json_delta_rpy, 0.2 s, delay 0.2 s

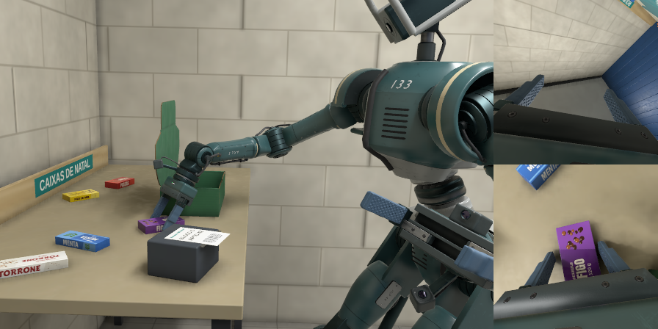R 602 -255 17, 51 19 -84, 34 -94 -1, 78. L 379 521 246, 84 38 39, -32 92 -21, 110. Base. Camera 652 909 388, -23 -96 -18, -97 23 2

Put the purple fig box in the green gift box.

{"right": {"position": {"x": 0.0, "y": 0.1, "z": 0.5}, "grip": 0.66}}
